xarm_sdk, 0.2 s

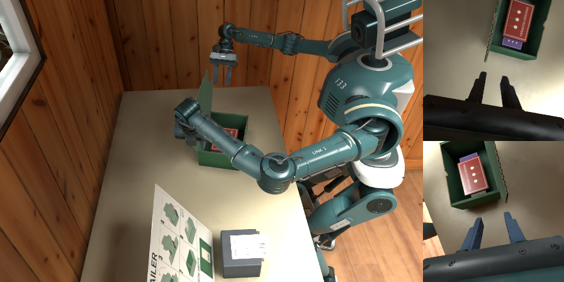R 539 -214 169, 3 53 -85, 100 -7 -1, 40. L 552 200 199, -1 -35 -94, -100 -2 2, 28. Base. Camera 331 1033 1023, 15 -71 -69, -98 -19 -2
right.set_servo_cartesian([538.7, -214.1, 169.2, -179.2, -31.9, 85.4])
right.set_gripper_position(311)
left.set_servo_cartesian([551.9, 200.3, 198.6, 179.1, -20.4, -88.5])
left.set_gripper_position(217)
base.move(0.0, 0.0, 0.0)

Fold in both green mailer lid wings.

right.set_servo_cartesian([563.7, -200.8, 174.5, -178.8, -30.3, 87.9])
right.set_gripper_position(224)
left.set_servo_cartesian([570.4, 174.8, 194.8, 179.5, -20.2, -89.5])
base.move(0.0, -0.1, 0.0)
